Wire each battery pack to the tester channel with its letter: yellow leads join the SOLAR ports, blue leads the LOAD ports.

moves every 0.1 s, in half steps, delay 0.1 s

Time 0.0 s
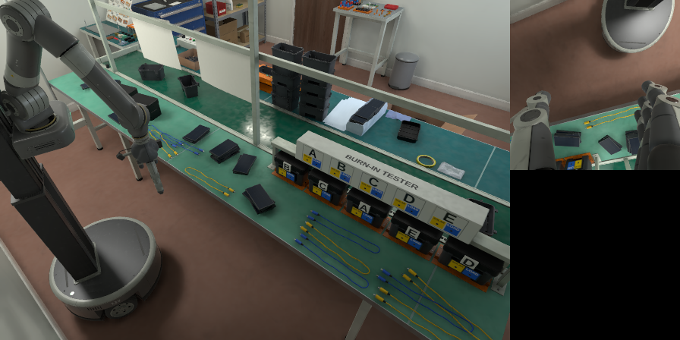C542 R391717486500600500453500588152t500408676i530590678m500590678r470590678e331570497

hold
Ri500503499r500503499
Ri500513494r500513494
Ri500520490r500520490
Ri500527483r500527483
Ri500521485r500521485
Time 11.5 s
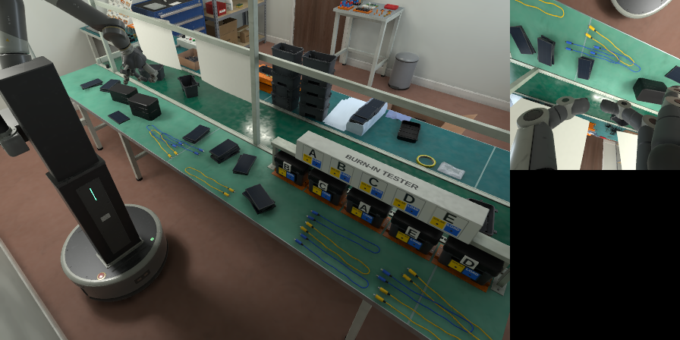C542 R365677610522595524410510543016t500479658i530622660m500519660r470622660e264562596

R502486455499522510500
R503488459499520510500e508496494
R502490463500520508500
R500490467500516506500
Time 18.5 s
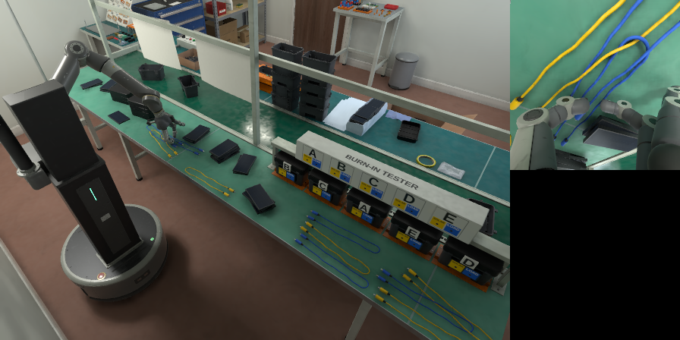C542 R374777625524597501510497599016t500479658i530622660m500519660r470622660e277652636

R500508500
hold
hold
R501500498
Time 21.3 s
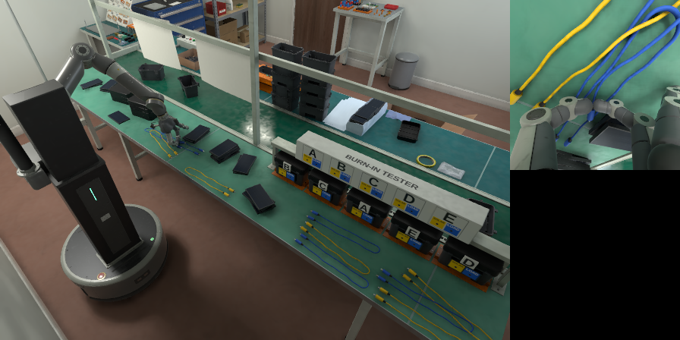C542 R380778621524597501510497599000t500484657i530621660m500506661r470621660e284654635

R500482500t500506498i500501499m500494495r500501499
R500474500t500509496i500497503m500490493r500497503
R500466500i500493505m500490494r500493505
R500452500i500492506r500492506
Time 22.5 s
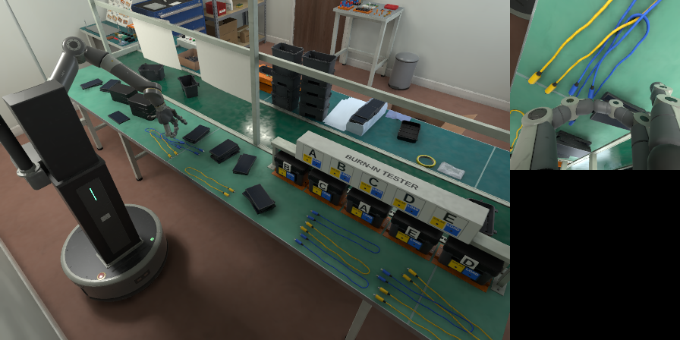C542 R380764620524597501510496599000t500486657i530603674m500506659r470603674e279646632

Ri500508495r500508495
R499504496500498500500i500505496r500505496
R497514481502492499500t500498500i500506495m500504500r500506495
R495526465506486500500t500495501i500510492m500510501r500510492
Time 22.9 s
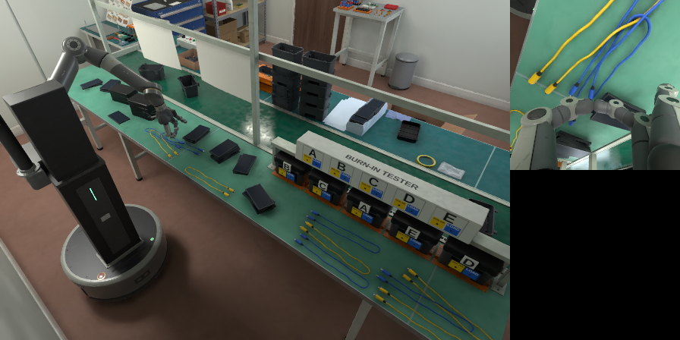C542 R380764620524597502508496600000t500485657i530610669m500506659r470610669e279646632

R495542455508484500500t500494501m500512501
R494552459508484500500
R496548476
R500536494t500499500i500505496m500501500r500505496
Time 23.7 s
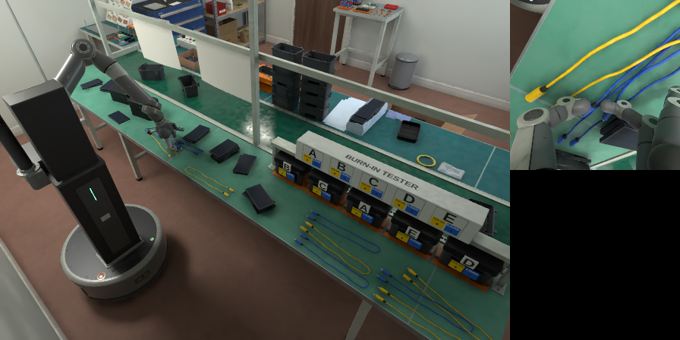C542 R378778611524597509497491600014t500481657i530623659m500519660r470623659e291647628

Rt500498502
Rt500497502
hold
hold
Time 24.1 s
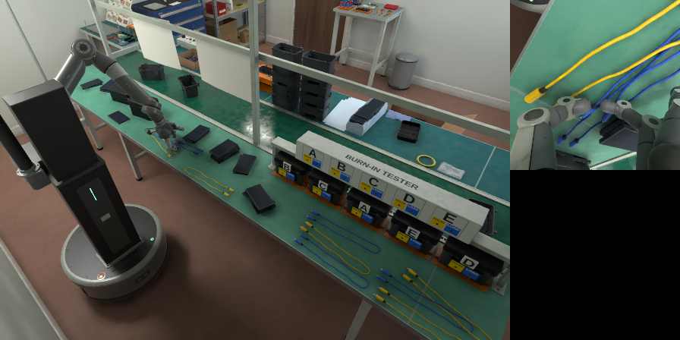C542 R378778611524597509497492600014t500481657i530625657m500519660r470625657e291647629

Rt500496502
hold
R501504498
Rt500504501m500495499
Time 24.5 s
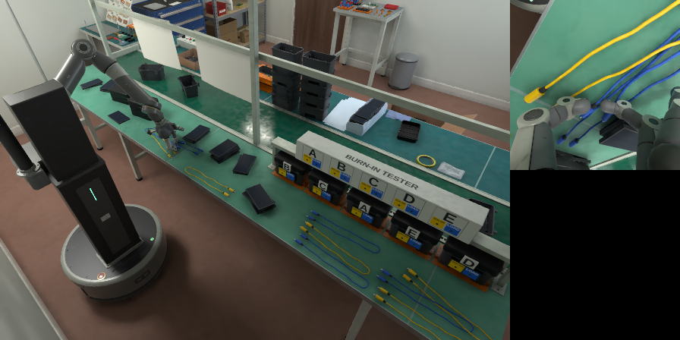C542 R378778612524597509497492600015t500480657i530625657m500519660r470625657e291647629

Rm500495500
Rt500505501m500495500
R501504498t500504500m500495500
Rt500503500m500495500
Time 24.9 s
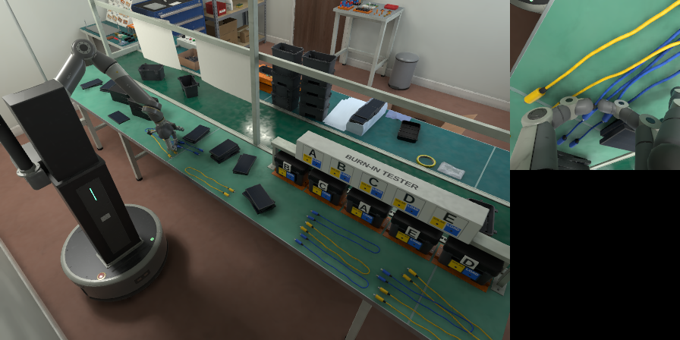C542 R378779611524597509497491600005t500485658i530625657m500514660r470625657e291647629

Rt500498500m500495500
Rm500494499
Rm500494499
R500498500m500494500
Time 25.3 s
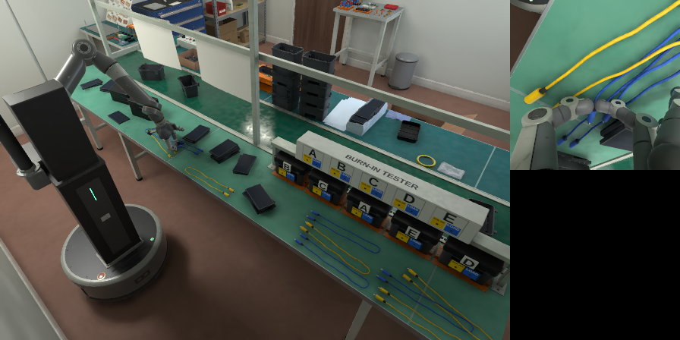C542 R379779611524597509497491600000t500485657i530625657m500509660r470625657e291647628

R500490500t500500501m500498500
R501482498t500504499i500498502m500495497r500498502
R500476500t500507497i500493506m500492494r500493506
R500468500498500499500t500505498i500493506m500494496r500493506
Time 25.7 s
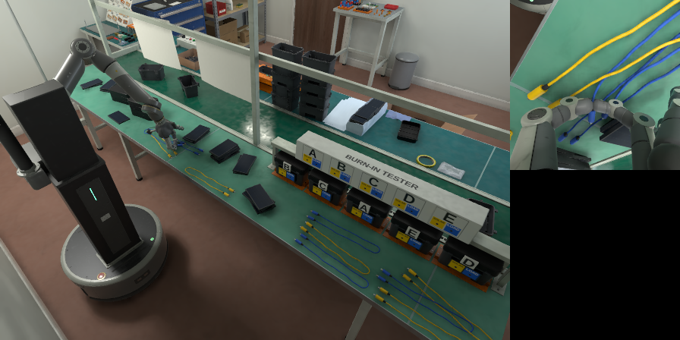C542 R379776611524597509497491600000t500485658i530624658m500506660r470624658e291646628

R499452502494500498500i500492506m500495497r500492506
R500444500492500500500i500492506r500492506
R500458500494500500500t500505498i500492506m500494496r500492506
R500478500496500501500i500492505m500492495r500492505
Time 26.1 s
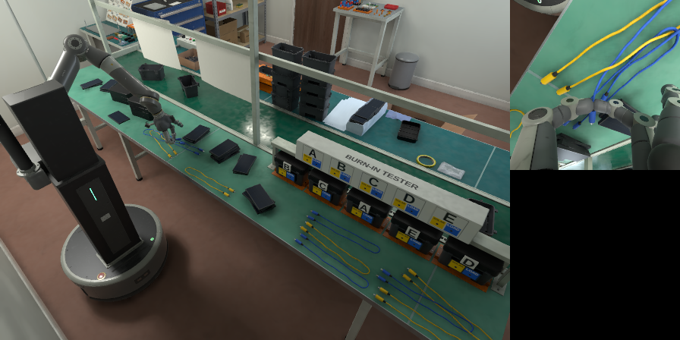C542 R378766611524597506497495600000t500486658i530614666m500506661r470614666e285641627

R500490500t500504498i500492505m500494496r500492505
Ri500492505r500492505
Ri500492504r500492504
hold
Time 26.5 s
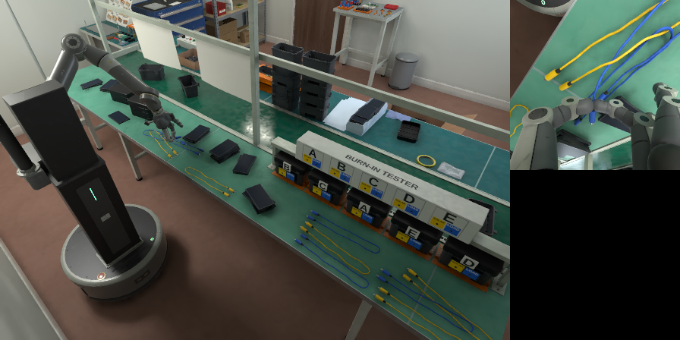C542 R378764611524597504497496600000t500486658i530604672m500506661r470604672e283641627

Ri500496502r500496502
Ri500498501r500498501
R503496497500498500500
R509484488500492500500
R517466476501484502500
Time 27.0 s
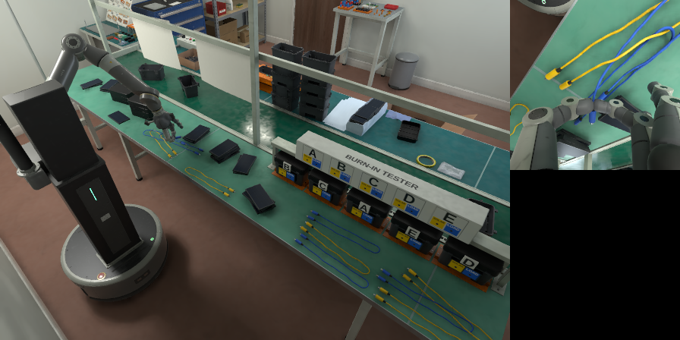C542 R379763611524597505496496600000t500486658i530598675m500506661r470598675e283641627

R525446461503474505500t500505498i500499501m500493496r500499501
R528432448505468505500t500505497i500498501m500492495r500498501
R524428434504464507500t500506497i500497501m500491495r500497501
R512432423502460507500t500507496m500489493
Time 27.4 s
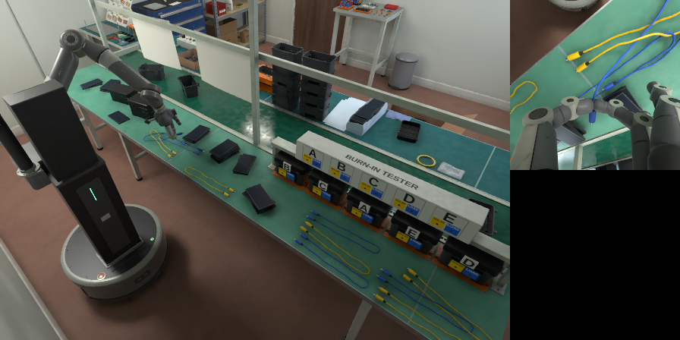C542 R384751601519598511475494597000t500486658i530597675m500507661r470597675e289633619

R496442414502460507500m500488493
R483456415502464507500t500508495m500488492
R480468426500470506500
R484478444501476504500
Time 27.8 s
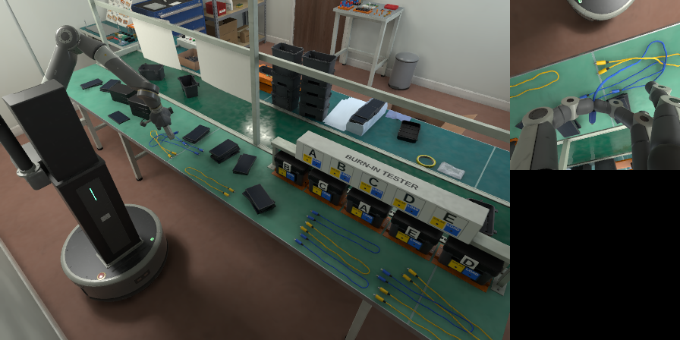C542 R383739583510598517448490585000t500486658i530595676m500506661r470595676e295624606

R488486466499486504500
R494492482499494502500
R498498493t500506497i500499501m500490494r500499501
Rt500504498m500493496
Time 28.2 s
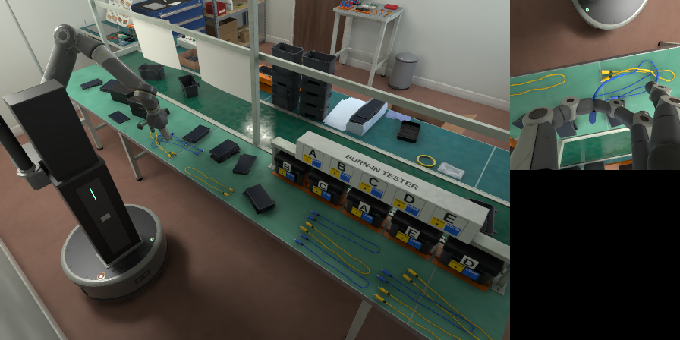C542 R380736576507598519440489579000t500486658i530595676m500507661r470595676e297621600

Ri500501500m500494496r500501500
hold
Ri500502499r500502499
Ri500502499
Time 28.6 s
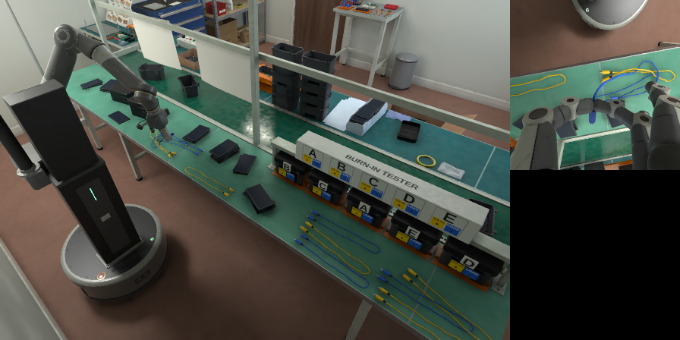C542 R380736576506598518440489580000t500486658i530596676m500507661r470596676e297621600

Rr500502499
B496500500
B490500500
B484500500
B478500500
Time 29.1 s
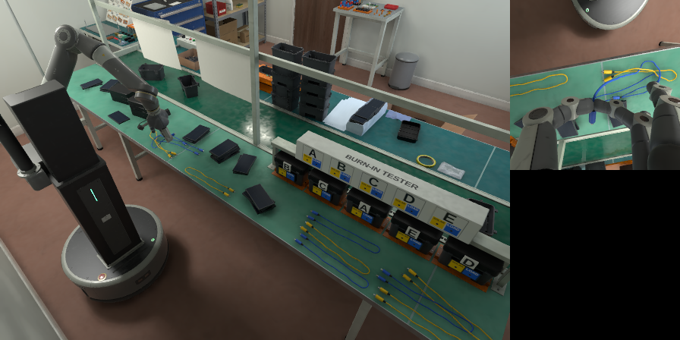C542 R382736574507598518440489580000t500486658i530597675m500507661r470597675e299621599

B472500500
B466500500
B461500500
B456500500
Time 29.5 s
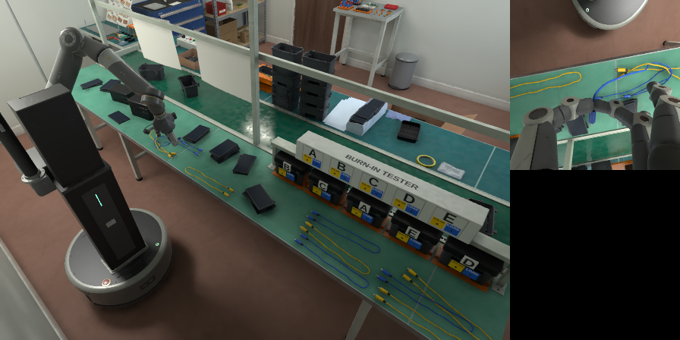C542 R392736565507598518440489580000t500486658i530597675m500507661r470597675e307621591

B452500500
B447500500
B443500499
B440500499
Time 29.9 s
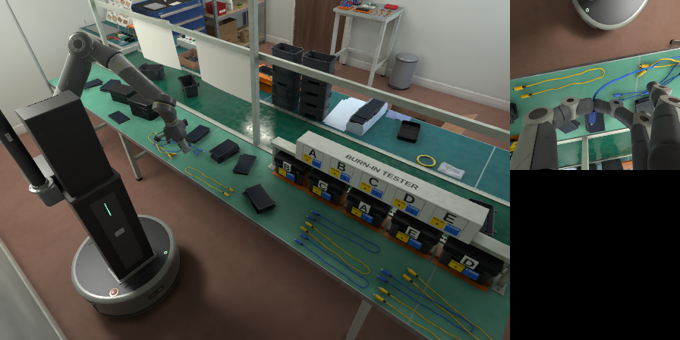C542 R408736549507598518440489580000t500486658i530597675m500507661r470597675e323621576

B437500500
B434500500
B432500500
B430500500
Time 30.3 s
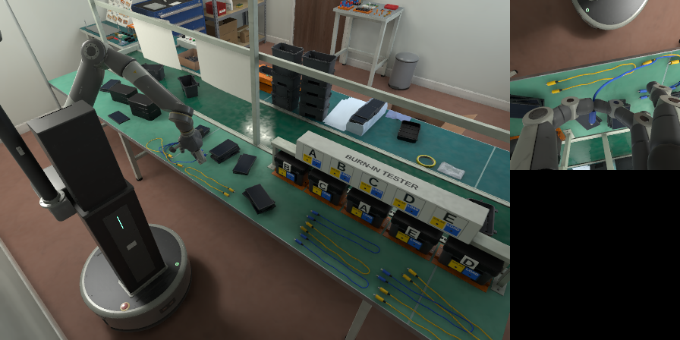C542 R430736529507598518441489580000t500486658i530597675m500507661r470597675e344621557

B429500500
B429500499
B429500499
B429500499
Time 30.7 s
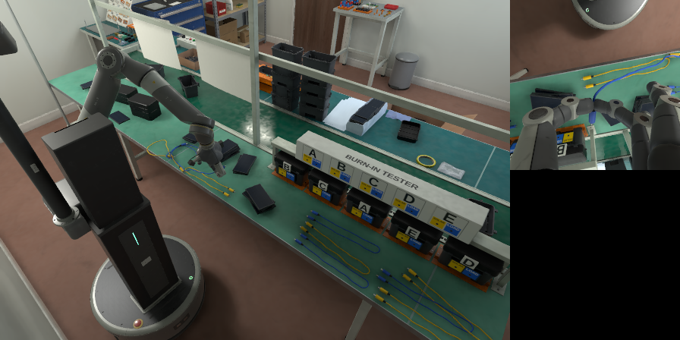C542 R453736508507598518441489580000t500486658i530597675m500507661r470597675e367621535

B430500500
B432500500
B434500500
B436500500
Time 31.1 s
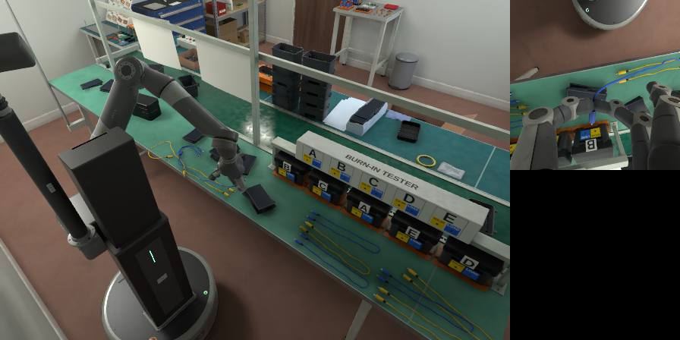C542 R475736486507598518441489580000t500486658i530597675m500507661r470597675e390621513

B439500500
B443500499
B447500499
B451500500
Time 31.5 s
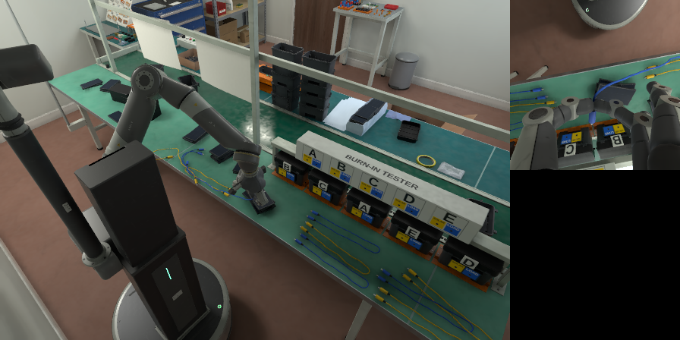C542 R495736468507598518441489580000t500486658i530597675m500507661r470597675e409621494

B455500500
B460500500
B466500500
B472500500
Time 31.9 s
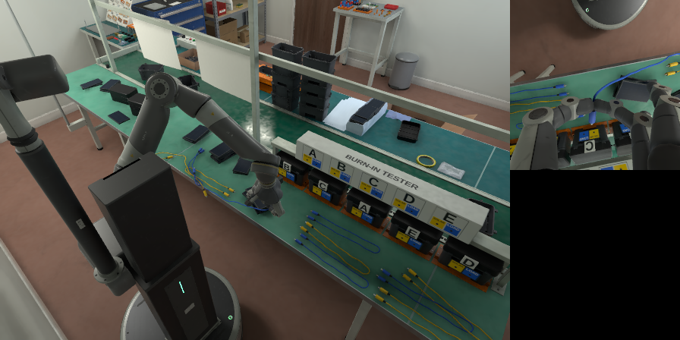C542 R509736454506598518441489580000t500486658i530597675m500507661r470597675e424621480

B477500500
B483500500
B489500500
hold
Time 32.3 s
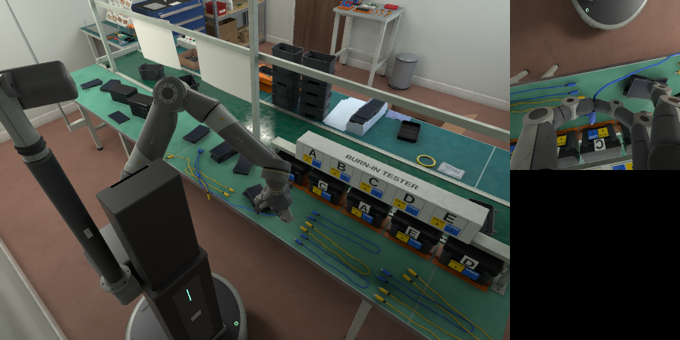C542 R515736448506598518441489580000t500486658i530597675m500507661r470597675e432621473

hold
hold
hold
hold
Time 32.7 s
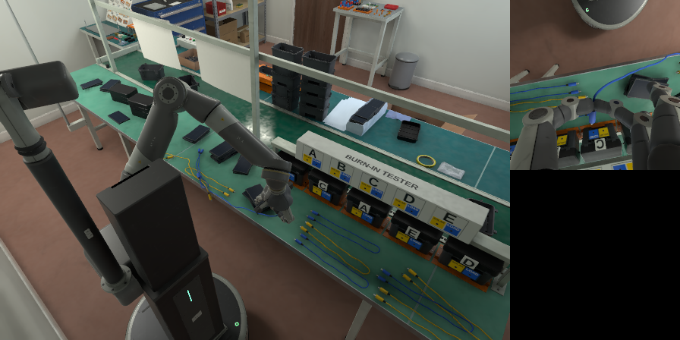C542 R516736448507598518441489580000t500486658i530597675m500507661r470597675e433621472

hold
R496502522502498501500
R492506547501494502500
R488510576501490504500
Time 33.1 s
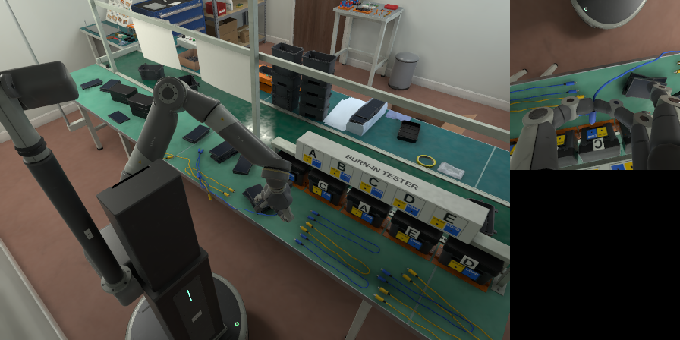C542 R515737451506598519440488579000t500486658i530597675m500507661r470597675e432621473

R487512596503488505500
R484514607505486505500
R483518611504486507500m500493496
R489528611504486507500
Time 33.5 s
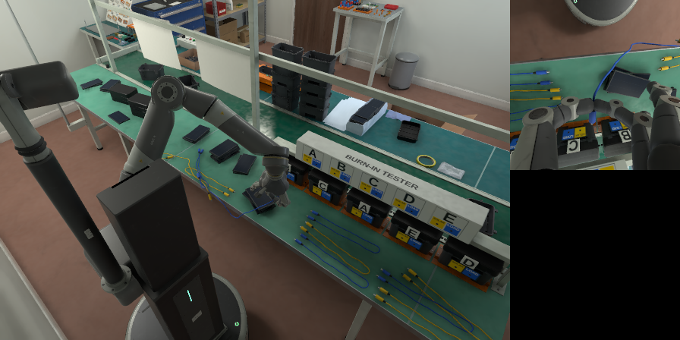C542 R512740473500598521433484573000t500486658i530597675m500507661r470597675e429623478

R498542607505486505500i500499500m500492496r500499500
R507560597505486505500t500505497m500491495
R517574585505488505500t500506496i500499500m500490494r500498501
R528584576505490505500t500507496i500499500m500489493
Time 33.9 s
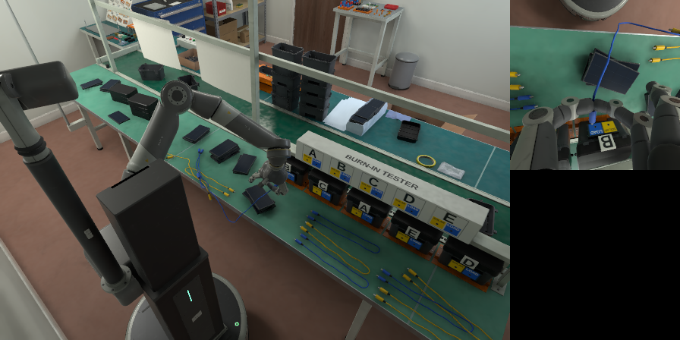C542 R512751496492597523427479565000t500486658i530596676m500506661r470596675e431631486

R531584570503492503500t500508496m500488493
R534568561504494501500m500487492
R535546549i500500501r500499500
R528526528t500508495
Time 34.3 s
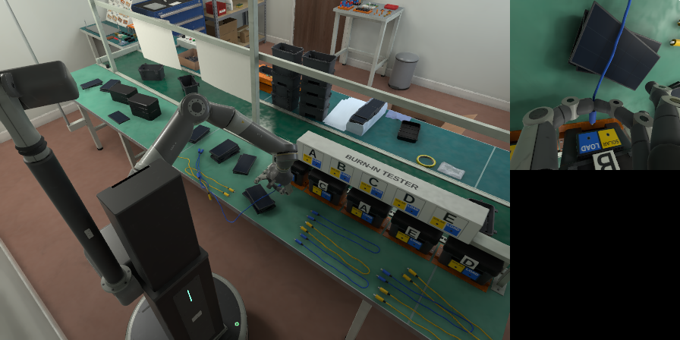C542 R518767511488596524424476560000t500486658i530595676m500507661r470595676e442647492

R515512514
R507502504t500507496i500499500m500489493
Rt500505497m500492495
Rt500504498m500493496r500501500
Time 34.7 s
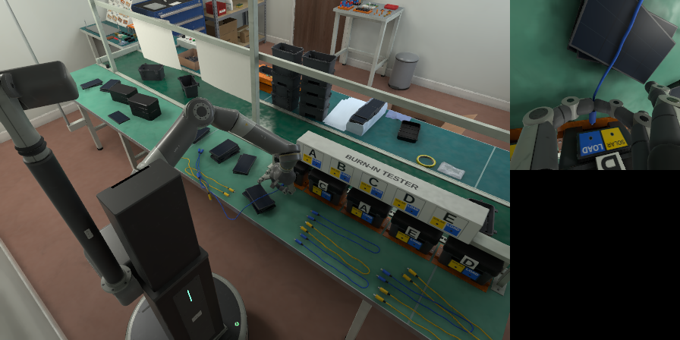C542 R521770514488596525424476560000t500486658i530594677m500507661r470594676e445652493

Ri500502499r500502499
Rr500502499
Ri500502499r500502499
Ri500502499
hold
R502500501
R511494507495498503500
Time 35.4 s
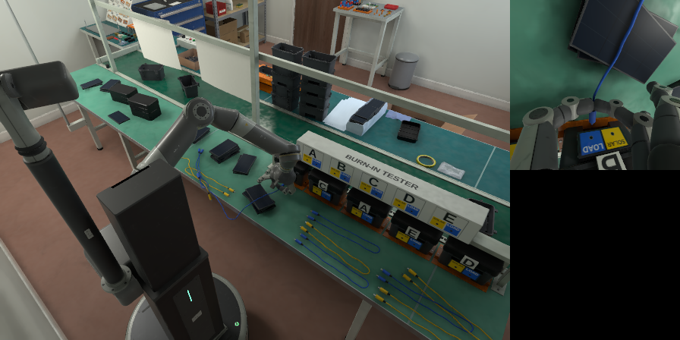C542 R521770514489596525424476560000t500486659i530597675m500507661r470597675e445652493

R521486516492494506500
R524484519492492506500
R521488516495494505500
R515496514
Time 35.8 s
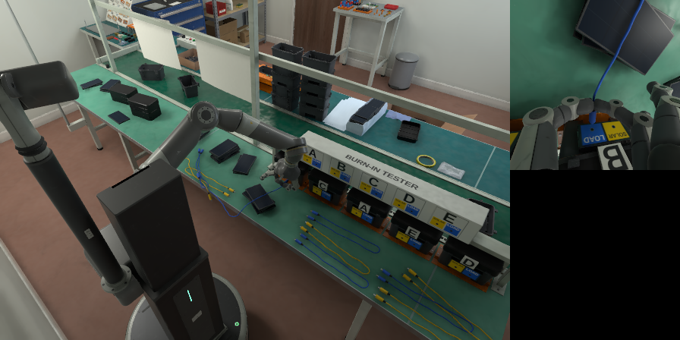C542 R525767517484597519422476558000t500486659i530597675m500507661r470597675e448655492

R509506515
R506512516500500500500
R507512514
R507506512
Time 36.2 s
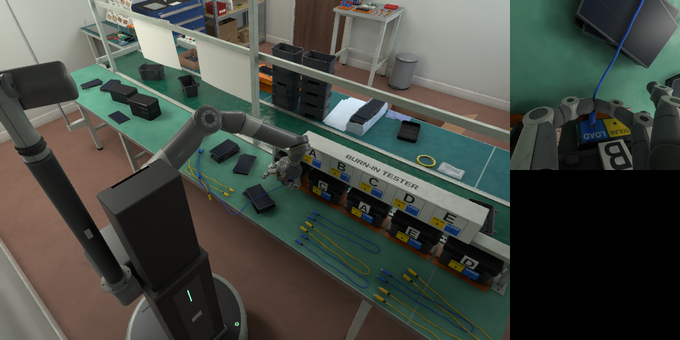C542 R527768520483597518422476557000t500486659i530597675m500507661r470597675e451659492

R505498512i500503499r500503499
R503490511i500506497r500506497
R501486511i500507497r500507496
R506488516t500505497m500492495
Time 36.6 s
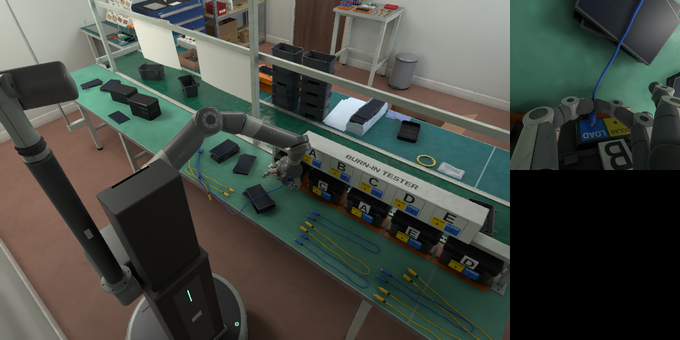C542 R528768521483597518422476558000t500486659i530601673m500507661r470601673e451660492

R511492520i500502499m500491495
R513494520t500507496m500490494
R513494522r500499501
Rt500508495i500499500m500489493r500498502
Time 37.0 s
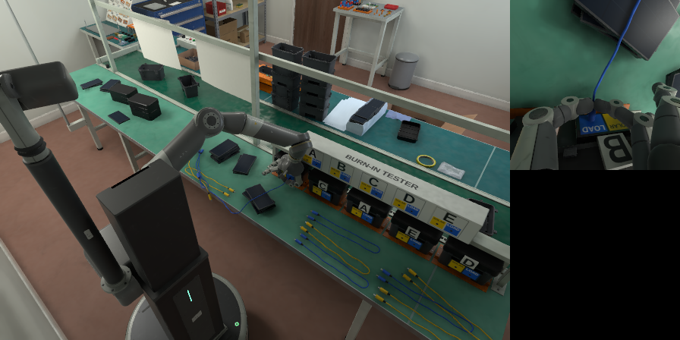C542 R529767523483597518422476558000t500485659i530604672m500507661r470605671e452661492

Ri500497501m500488492r500496502
R508496517i500496502m500487492r500495502
Rt500509494i500495503m500486491r500495502
Ri500495503r500496502
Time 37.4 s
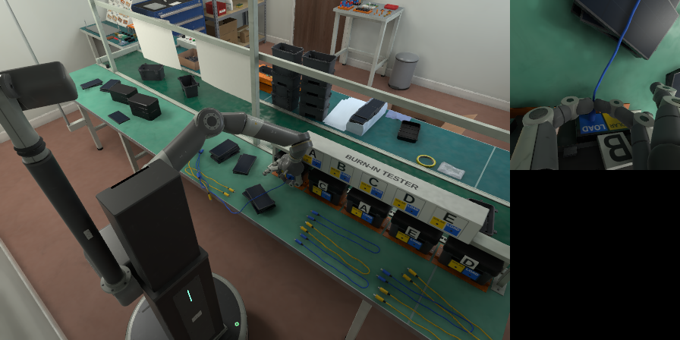C542 R529767523483597517422476558000t500486659i530601673m500507661r470600674e452662492

hold
R506496516i500497501r500497502
R502496509
R496498501t500507496m500489494
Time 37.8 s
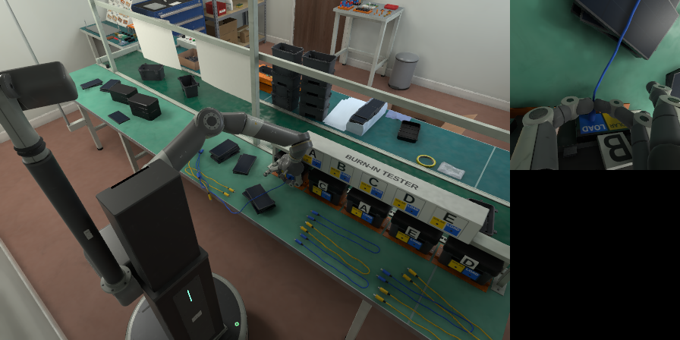C542 R529767523483597518422476558000t500486659i530596676m500507661r470596676e452661492

R496498499t500502499i500501500m500496498r500500499
R497498497t500499500m500501500r500501499
Rt500498500i500501500m500503500
R498500499t500496500m500504500
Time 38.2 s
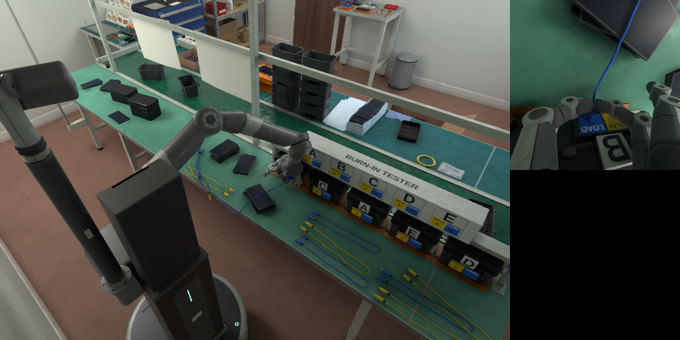C542 R528767523483597519422476558000t500485659i530597676m500507661r470596675e451660492

Rt500495500i500504498m500507500r500504498
Rt500494499i500515491m500510499r500516491
Rt500497499i500520487r500520488
Rt500499499i500519487r500519488
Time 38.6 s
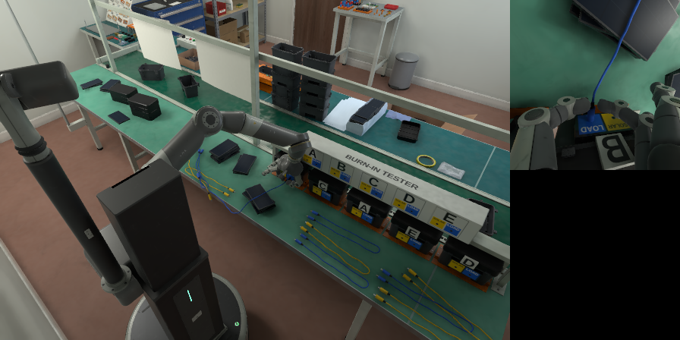C542 R528767523483597519422476557013t500480659i530606671m500516661r470606670e451660493

Rt500500499i500513490r500513490
Ri500508494r500508494
Ri500505496r500505496
Rm500499500
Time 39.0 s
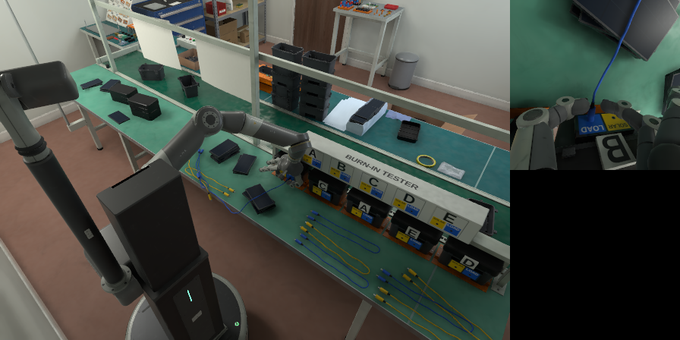C542 R528767523483597519422476557017t500479658i530623658m500519660r470623658e451660493

hold
Ri500501499
R499498498
R487494486i500502498r500501499
R474488472
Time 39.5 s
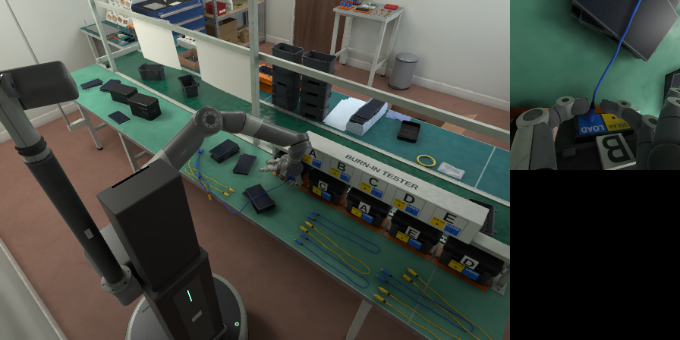C542 R528767523483597519422476557016t500479658i530623659m500518660r470624658e451660492

R459472460
R443460458498498499500i500503497
R416458480497498497500
R394464509495496497500
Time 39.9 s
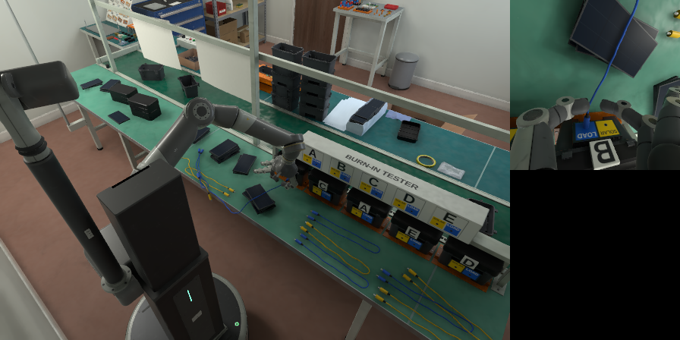C542 R519762515484597518422476557016t500479658i530623659m500518660r470623658e443649493

R383470529493496496500
R383474535493496494500
R384478538493494494500
R384480540493494496500
